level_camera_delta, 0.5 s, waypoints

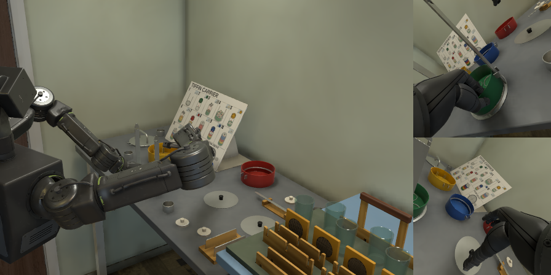R -15 668 1382, 7 98 19, 34 -21 92, 81, tips 13 -10 103, 18 89 104, 3 90 105, -11 90 102, -24 88 86. L -232 773 1429, 14 97 18, -59 23 -78, 0, tips 14 -32 104, 18 -43 106, 3 -41 104, -11 -42 102, -23 -47 92. Base. Camera 820, 1 38 93, 100 -2 0

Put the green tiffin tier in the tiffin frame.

R500500500500501500500 L500500500500500500520t499514500i499484499m500485501r500490500l501490500 B500500500
